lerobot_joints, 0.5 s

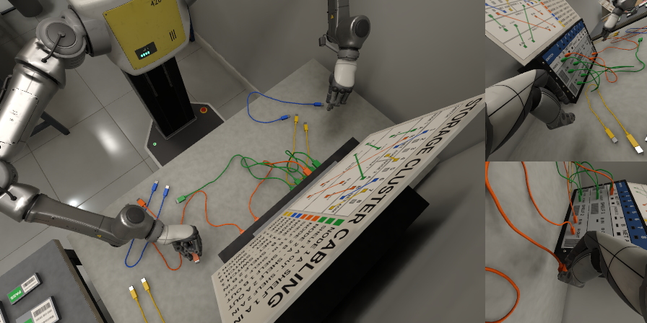R joints 56 72 -88 92 -39 -4 66, 703 -323 80, 68 -20 -71, 29 96 1, 4, tips 16 36 135, 17 65 136, 7 48 68, -11 47 60. L joints 96 85 -132 105 21 19 68, 623 347 193, 14 -21 -97, -66 71 -25, 11, tips 15 -31 134, 16 -70 135, 7 -47 80, -11 -43 71. Torso joints 694. Base. Camera 830 -220 941, -29 24 -93, 65 76 -1
{"right_j1.pos": 55.8, "right_j2.pos": 71.8, "right_j3.pos": -88.2, "right_j4.pos": 91.7, "right_j5.pos": -39.1, "right_j6.pos": -3.5, "right_j7.pos": 66.4, "right_grip.pos": 4, "right_thumb_x.pos": 16.2, "right_thumb_y.pos": 36.5, "right_thumb_z.pos": 134.7, "right_index_x.pos": 16.6, "right_index_y.pos": 64.9, "right_index_z.pos": 136.2, "right_middle_x.pos": 7.4, "right_middle_y.pos": 48.4, "right_middle_z.pos": 68.0, "right_ring_x.pos": -10.7, "right_ring_y.pos": 46.8, "right_ring_z.pos": 60.3, "left_j1.pos": 96.4, "left_j2.pos": 85.5, "left_j3.pos": -131.7, "left_j4.pos": 104.8, "left_j5.pos": 20.9, "left_j6.pos": 18.5, "left_j7.pos": 67.6, "left_grip.pos": 11, "left_thumb_x.pos": 15.3, "left_thumb_y.pos": -31.0, "left_thumb_z.pos": 134.2, "left_index_x.pos": 16.4, "left_index_y.pos": -70.2, "left_index_z.pos": 135.4, "left_middle_x.pos": 6.7, "left_middle_y.pos": -47.0, "left_middle_z.pos": 79.9, "left_ring_x.pos": -10.7, "left_ring_y.pos": -43.3, "left_ring_z.pos": 71.4, "t1.pos": 693.8, "forward.pos": 0.0, "left.pos": 0.0, "turn_left.pos": 0.0}

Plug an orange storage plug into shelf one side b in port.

{"right_j1.pos": 72.7, "right_j2.pos": 65.6, "right_j3.pos": -101.8, "right_j4.pos": 99.9, "right_j5.pos": -33.3, "right_j6.pos": -8.2, "right_j7.pos": 66.3, "right_grip.pos": 0, "right_thumb_x.pos": 18.2, "right_thumb_y.pos": 55.5, "right_thumb_z.pos": 128.7, "right_index_x.pos": 19.6, "right_index_y.pos": 45.9, "right_index_z.pos": 130.2, "right_middle_x.pos": 7.3, "right_middle_y.pos": 48.3, "right_middle_z.pos": 67.9, "right_ring_x.pos": -10.7, "right_ring_y.pos": 46.9, "right_ring_z.pos": 60.3, "left_j1.pos": 96.4, "left_j2.pos": 85.5, "left_j3.pos": -131.7, "left_j4.pos": 104.8, "left_j5.pos": 20.9, "left_j6.pos": 18.5, "left_j7.pos": 67.5, "left_grip.pos": 11, "left_thumb_x.pos": 15.0, "left_thumb_y.pos": -31.2, "left_thumb_z.pos": 134.2, "left_index_x.pos": 16.5, "left_index_y.pos": -69.8, "left_index_z.pos": 136.1, "left_middle_x.pos": 6.8, "left_middle_y.pos": -47.1, "left_middle_z.pos": 79.3, "left_ring_x.pos": -10.8, "left_ring_y.pos": -43.0, "left_ring_z.pos": 70.8, "t1.pos": 693.9, "forward.pos": 0.1, "left.pos": 0.0, "turn_left.pos": 0.0}
